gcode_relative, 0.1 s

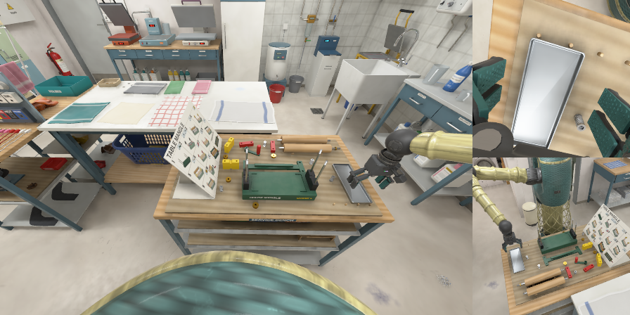R 645 -450 95, 0 0 -100, -15 99 0, 108. Base. Camera 130 13 684, 69 12 -71, 17 -98 0

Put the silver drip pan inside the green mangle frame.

G91 G1 X-1.1 Y-0.9 Z-9.5 A0.0 B0.0 C0.3 S108.1
